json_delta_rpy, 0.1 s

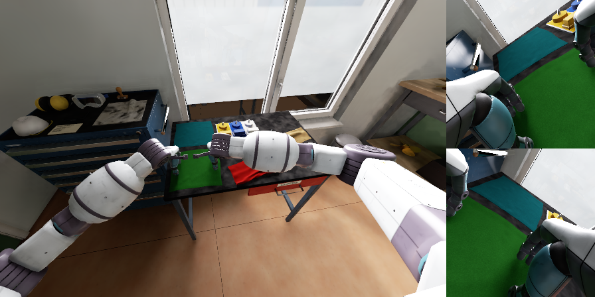R 705 -55 825, 0 0 -100, 100 0 0, 52, tips 22 22 153, 30 94 155, 6 94 154. L 707 137 824, -1 0 -100, -100 1 1, 52, tips 21 -22 153, 30 -94 155, 6 -94 154. Base. Head -10 45. Camera 204 -14 1427, 70 -12 -71, -17 -99 0

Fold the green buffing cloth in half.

{"right": {"position": {"x": 0.0, "y": -0.2, "z": -2.5}}, "left": {"position": {"x": 0.9, "y": -0.1, "z": -2.5}}}
